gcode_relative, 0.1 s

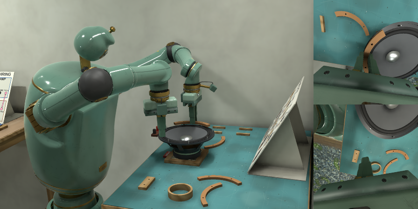R 453 -58 165, 0 -1 -100, 86 51 0, 0. L 478 221 124, 0 0 -100, 0 -100 0, 15. Base. Camera 939 -1210 616, -38 88 -27, 92 38 -7

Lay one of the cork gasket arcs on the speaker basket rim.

T2 G91 G1 X0.5 Y-0.1 Z-2.4 A0.0 B0.0 C0.0 S10.6
